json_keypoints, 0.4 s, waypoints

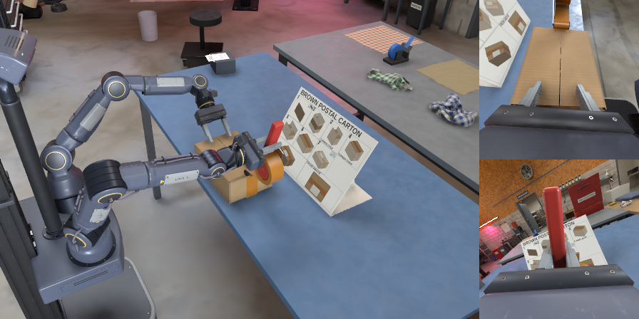R 642 -354 292, 100 3 0, 3 -94 -34, 22. L 619 -26 119, 0 -78 -63, -100 0 0, 69. Base. Camera -16 -1264 1083, 40 68 -61, 87 -50 1
{"right": {"points": [521.9, -356.9, 291.7, 641.3, -334.1, 298.9, 642.4, -373.4, 284.8]}, "left": {"points": [619.1, 67.6, 194.6, 574.5, -25.8, 119.3, 663.6, -26.1, 119.6]}, "base": [0.0, 0.0, 0.000]}

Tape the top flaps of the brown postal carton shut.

{"right": {"points": [521.7, -349.0, 295.0, 641.4, -336.2, 298.0, 641.9, -355.2, 291.8]}, "left": {"points": [619.2, 66.0, 186.1, 574.8, -25.9, 108.8, 663.8, -26.1, 109.3]}, "base": [0.0, -0.1, -0.001]}
